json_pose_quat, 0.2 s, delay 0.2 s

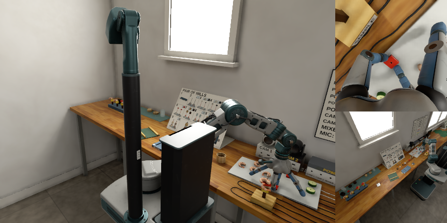R -343 -487 877, 0 0 -100, 6 -100 0, 28, tips 0 -24 156, 119 0 142, 0 23 156, -119 0 142. Base. Camera -557 530 1558, 65 -69 -33, -72 -69 2
{"arm": {"position": [-0.343, -0.487, 0.877], "rotation": [0.002, -0.999, -0.032, 0.002], "gripper": 0.028, "thumb": [0.000, -0.024, 0.156], "index": [0.119, 0.000, 0.142], "middle": [0.000, 0.023, 0.156], "ring": [-0.119, 0.000, 0.142]}, "base": [0.000, 0.000, 0.000]}

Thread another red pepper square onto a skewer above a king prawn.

{"arm": {"position": [-0.343, -0.486, 0.879], "gripper": 0.025, "thumb": [0.000, -0.023, 0.156], "index": [0.113, 0.000, 0.147], "middle": [0.000, 0.022, 0.156], "ring": [-0.112, 0.000, 0.147]}}
